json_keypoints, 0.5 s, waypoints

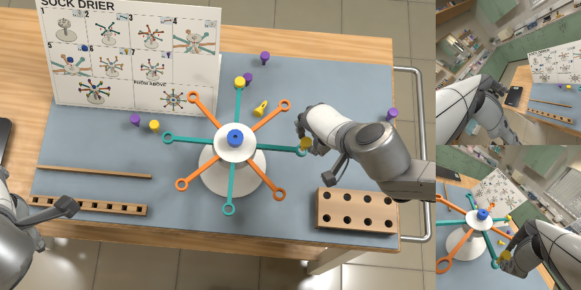R 411 -542 223, 5 1 -100, 99 -15 4, 9, tips 16 33 134, 16 68 135, 7 48 67, -11 47 60. L 559 -49 483, 0 0 -100, -100 0 0, 104, tips 9 10 133, 25 -112 135, 6 -113 135, -11 -113 131. Base. Camera 258 -165 1165, 27 -23 -94, -64 -77 1
{"right": {"points": [405.9, -543.7, 342.9, 397.2, -540.3, 222.4, 425.5, -544.7, 223.6], "thumb": [15.7, 33.2, 134.1], "index": [16.4, 67.7, 135.3], "middle": [6.7, 48.2, 67.4], "ring": [-11.2, 46.9, 60.2]}, "left": {"points": [558.8, -49.6, 603.0, 496.8, -49.5, 483.1, 620.5, -49.4, 482.9], "thumb": [8.8, 9.9, 133.1], "index": [24.9, -112.5, 134.8], "middle": [6.5, -112.6, 135.3], "ring": [-11.4, -113.2, 131.3]}, "base": [0.0, 0.0, 0.000]}

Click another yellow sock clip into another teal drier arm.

{"right": {"points": [406.3, -544.1, 315.7, 401.8, -541.3, 195.4, 421.6, -544.3, 196.2], "thumb": [14.7, 51.0, 128.2], "index": [18.9, 50.9, 129.5], "middle": [6.7, 48.3, 67.8], "ring": [-11.1, 46.4, 60.4]}, "left": {"points": [559.2, -49.5, 602.8, 497.2, -49.4, 482.8, 620.9, -49.4, 482.7]}, "base": [-0.1, -0.1, 0.000]}
